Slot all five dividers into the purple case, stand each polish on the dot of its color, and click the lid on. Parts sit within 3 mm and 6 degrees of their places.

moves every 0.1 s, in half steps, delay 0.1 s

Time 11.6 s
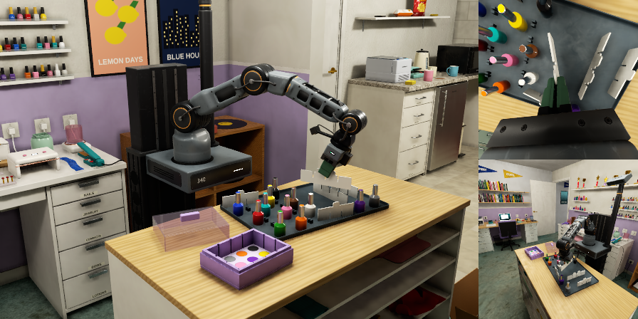C517 R565623609463590521549500587003e515552639

R435494399501462502500
R432500394500460503500
R430502392498458501500
R432502391498458501500
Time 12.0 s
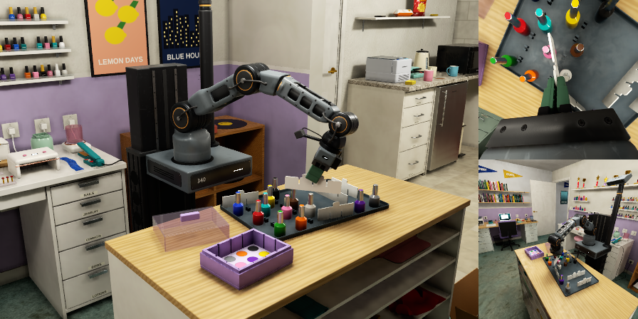C517 R551621588457590511523499597003e509551632

R434500390498458501500
R434502390498458501500
R432502391498458501500
R432502391498458501500
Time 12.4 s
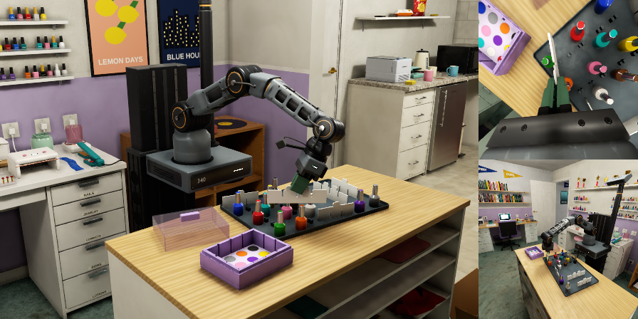C517 R536622564456590497492499600003e503551625

R435502392498458501500
R435502392498458501500
R434502390497458502500
R434502390497458502500
